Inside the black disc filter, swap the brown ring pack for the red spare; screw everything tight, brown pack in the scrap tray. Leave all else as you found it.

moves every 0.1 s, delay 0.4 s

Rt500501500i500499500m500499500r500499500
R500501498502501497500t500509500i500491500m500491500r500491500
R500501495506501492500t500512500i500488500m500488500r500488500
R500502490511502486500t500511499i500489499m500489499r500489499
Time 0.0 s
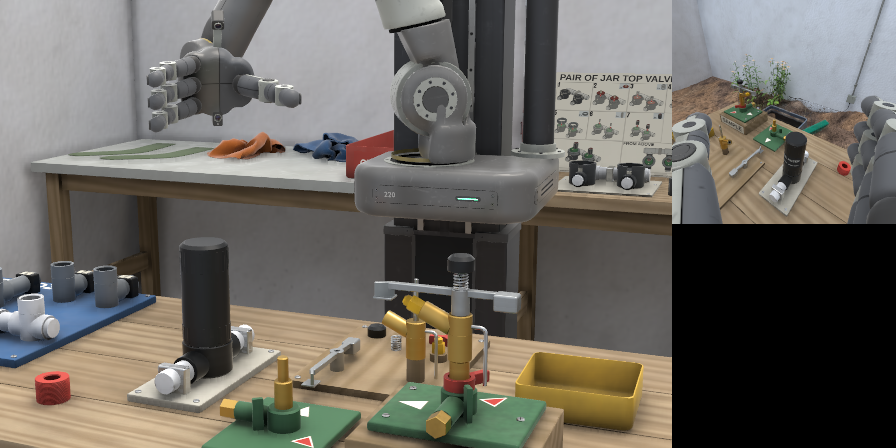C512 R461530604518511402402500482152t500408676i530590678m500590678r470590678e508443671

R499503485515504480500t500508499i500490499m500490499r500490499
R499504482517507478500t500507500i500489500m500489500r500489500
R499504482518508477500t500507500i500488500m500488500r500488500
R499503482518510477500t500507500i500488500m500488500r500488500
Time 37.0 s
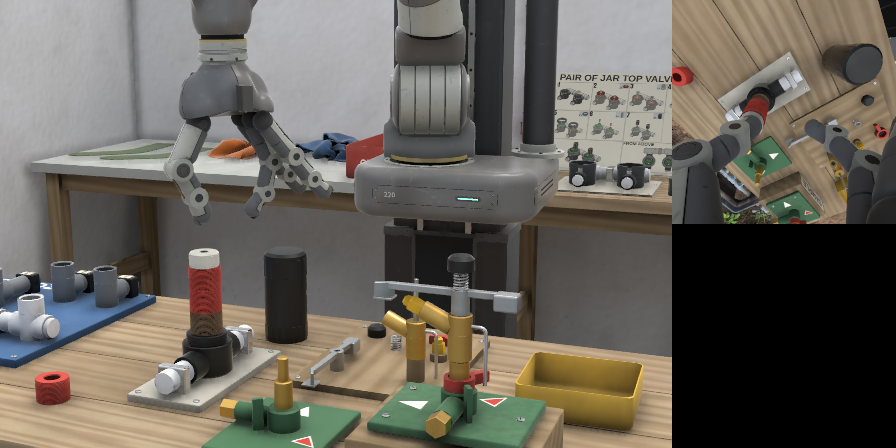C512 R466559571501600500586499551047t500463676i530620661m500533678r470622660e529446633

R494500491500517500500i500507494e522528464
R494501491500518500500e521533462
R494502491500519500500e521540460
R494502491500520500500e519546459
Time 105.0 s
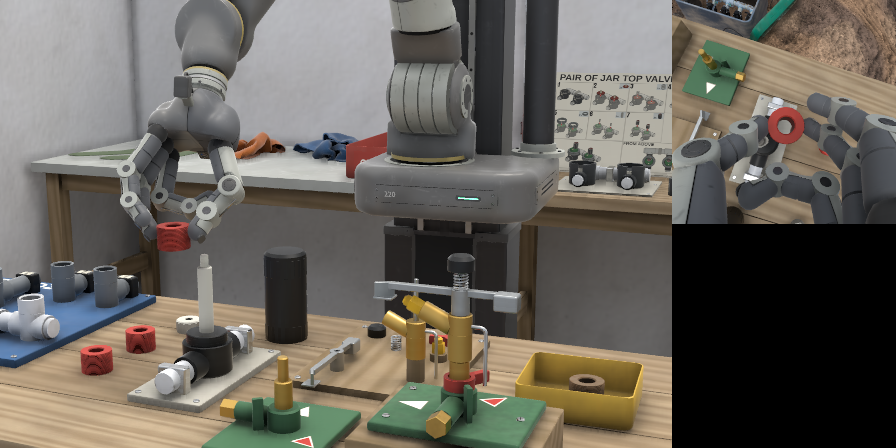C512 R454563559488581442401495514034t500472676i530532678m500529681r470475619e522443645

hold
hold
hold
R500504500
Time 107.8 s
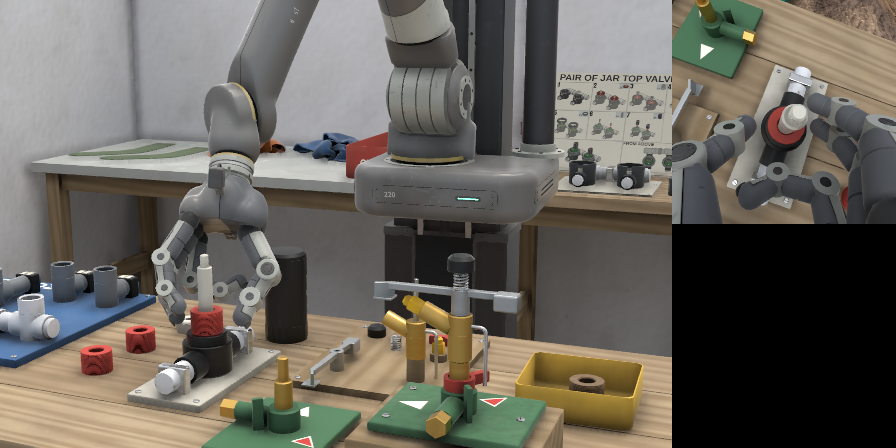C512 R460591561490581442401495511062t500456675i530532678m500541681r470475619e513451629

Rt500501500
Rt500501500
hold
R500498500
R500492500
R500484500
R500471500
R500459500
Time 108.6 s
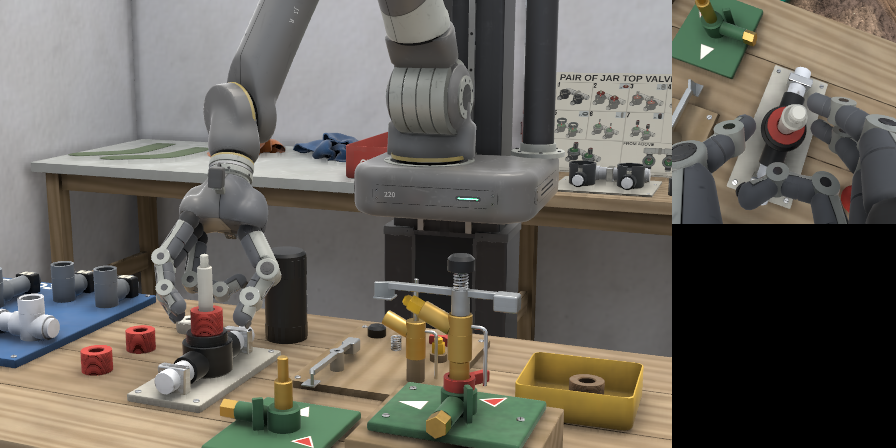C512 R460591561490581442401495511060t500457676i530532678m500540678r470475619e513451629

R499456501
R497460503
R491470509501503499500
R484480516501506498500
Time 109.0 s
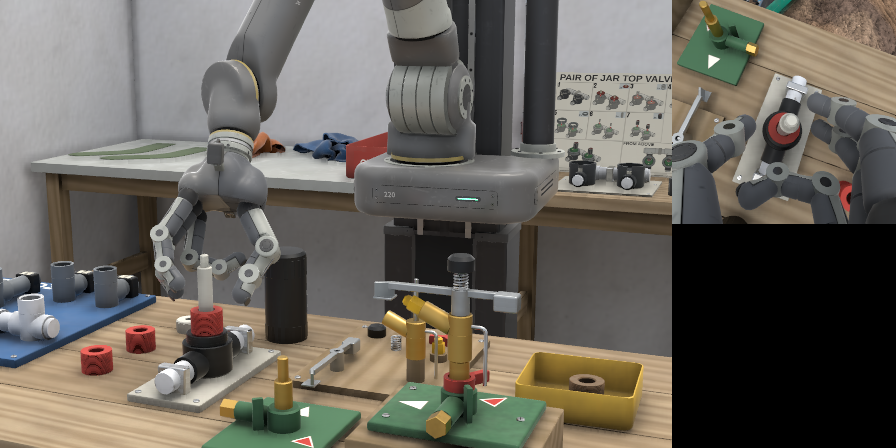C512 R460581561490581442401495511060t500457676i530532678m500540678r470475619e516448635

R477491524501509498500
R472501530502511498500
R468507534502512498500
R467510535501513498500
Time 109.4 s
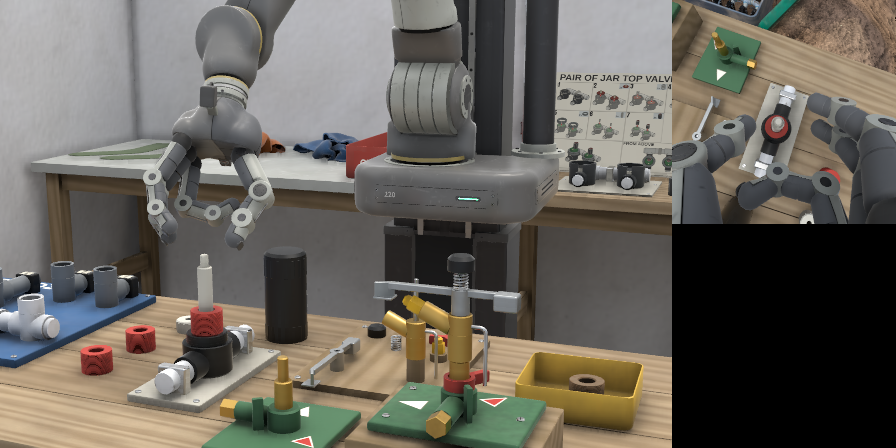C512 R457565564488581443401496514060t500457676i530532678m500540678r470475619e523442647

R468517534501514498500
R473526529501513498500
R481538520
R488546513
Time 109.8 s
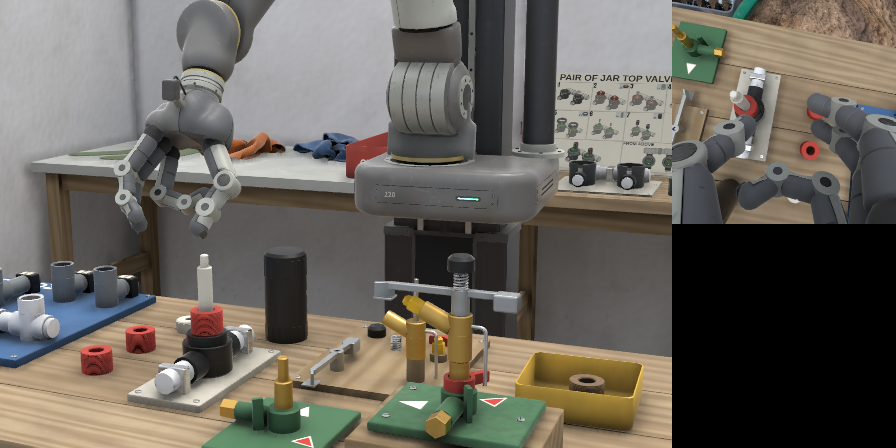C512 R444566578482583447405499531060t500457676i530532678m500540678r470475619e522442650

R495548506500501501500
R499545502
R501534500
R501521500
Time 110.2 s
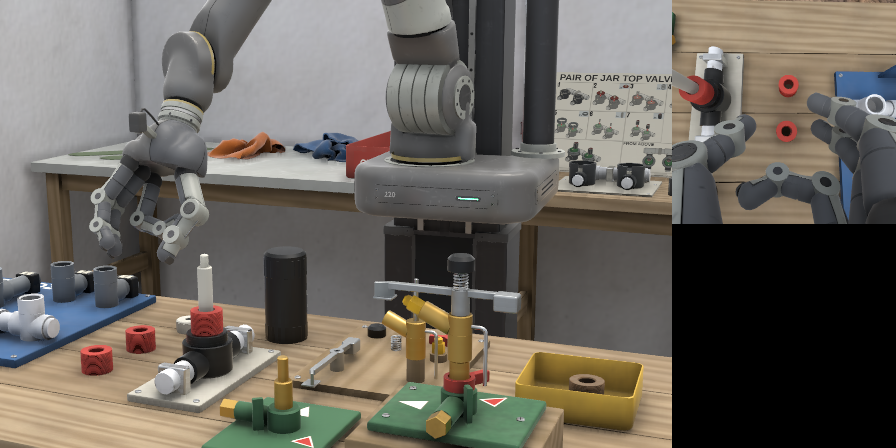C512 R434579589477584450410501544060t500457676i530532678m500540678r470475619e513445644

R501509500
hold
hold
hold
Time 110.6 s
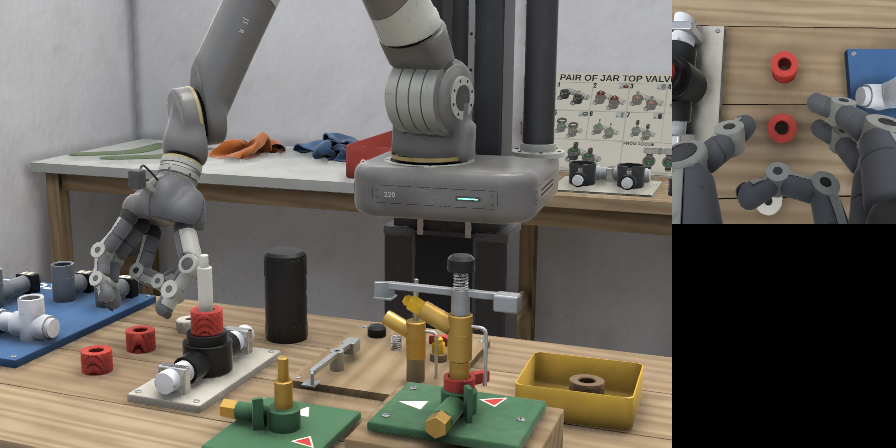C512 R433596590476584451410500544060t500457676i530532678m500540678r470475619e501454633

R500504500
R500509500
R500513499
R500516499
R501514500
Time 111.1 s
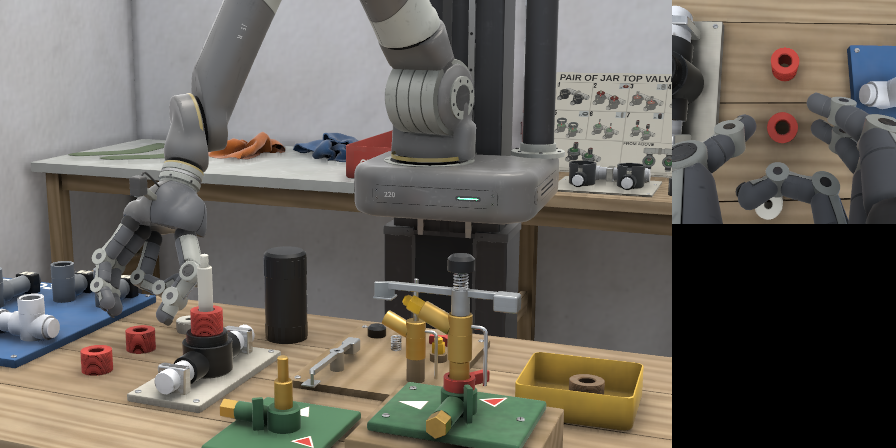C512 R433598590476583451410500544060t500457676i530532678m500540678r470475619e500455631

R501510500
hold
R500501500
hold
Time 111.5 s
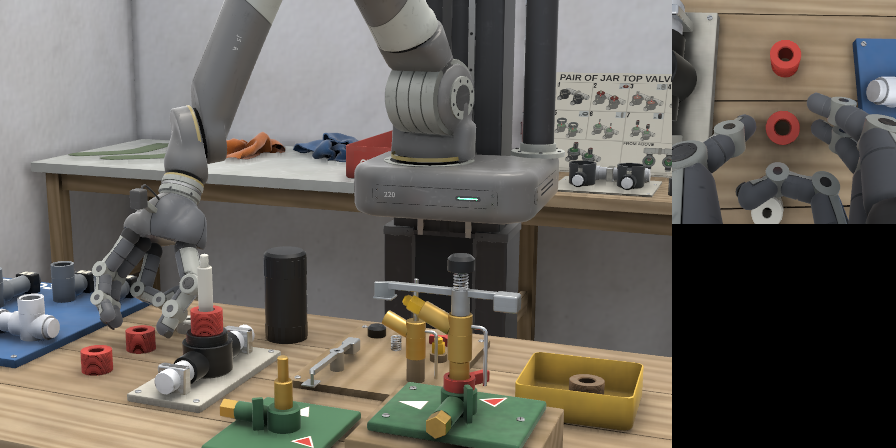C512 R433602590476583451410500544060t500457676i530532678m500540678r470475619e497459628

hold
Rt500514500m500493502
Rm500492501
Rm500491501
Rm500489500
Rm500489499
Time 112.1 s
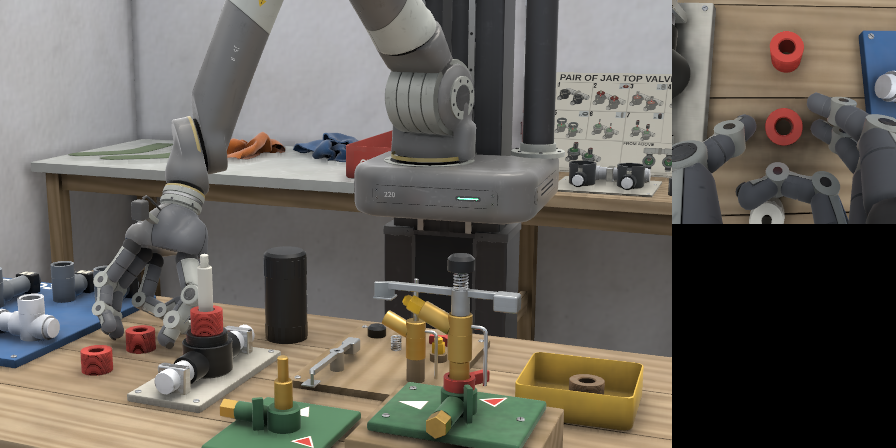C512 R433606590476583451410500544060t500457676i530532678m500540678r470475619e496460626

Rm500489499
Rt500503500m500488498
Rt500505499m500487497
Rt500507499
